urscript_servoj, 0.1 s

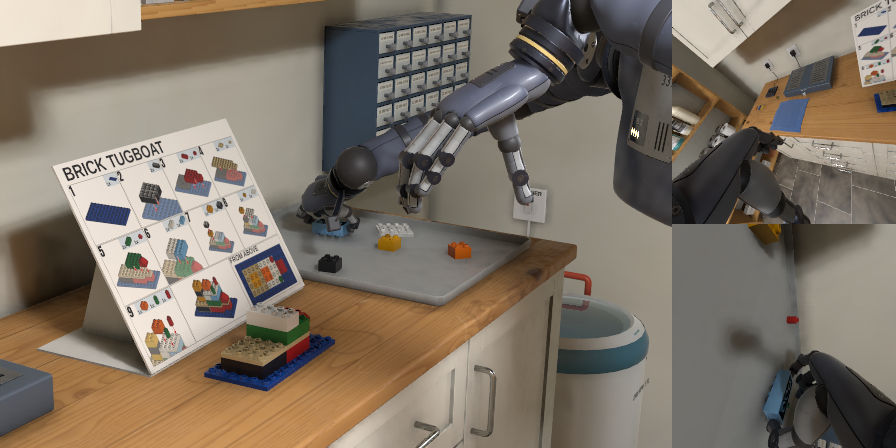R joints 7 72 -30 84 14 -72 47, 392 -701 21, -42 -57 -71, 80 -60 0, 39, tips 15 9 117, 15 83 118, 7 45 63, -10 42 56, -22 42 51. L joints 98 73 -73 128 -104 86 -126, 461 282 329, 0 0 -100, -100 0 0, 96, tips 15 12 123, 21 -106 124, 4 -106 125, -13 -107 122, -28 -104 102. Torso joints 804. Camera 800 1291 589, -20 -94 -27, -98 20 2
servoj([0.1281, 1.2630, -0.5293, 1.4740, 0.2446, -1.2596, 0.8241]) # right
rq_move(151) # right
set_thumb([0.015, 0.009, 0.117]) # right
set_index([0.015, 0.083, 0.118]) # right
set_middle([0.007, 0.045, 0.063]) # right
set_ring([-0.010, 0.042, 0.056]) # right
set_little([-0.022, 0.042, 0.051]) # right
servoj([1.7056, 1.2773, -1.2800, 2.2304, -1.8072, 1.5005, -2.2013]) # left
rq_move(0) # left
set_thumb([0.015, 0.012, 0.123]) # left
set_index([0.021, -0.106, 0.124]) # left
set_middle([0.004, -0.106, 0.125]) # left
set_ring([-0.013, -0.107, 0.122]) # left
set_little([-0.028, -0.104, 0.102]) # left
set_torso([0.804])

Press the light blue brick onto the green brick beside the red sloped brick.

servoj([0.0380, 1.2007, -0.3627, 1.4754, 0.1889, -1.2772, 0.7483]) # right
rq_move(191) # right
set_thumb([0.016, 0.022, 0.116]) # right
set_index([0.016, 0.071, 0.116]) # right
set_middle([0.007, 0.045, 0.062]) # right
set_ring([-0.011, 0.042, 0.056]) # right
set_little([-0.021, 0.042, 0.050]) # right
servoj([1.7076, 1.2762, -1.2788, 2.2288, -1.8054, 1.5026, -2.2021]) # left
set_torso([0.803])
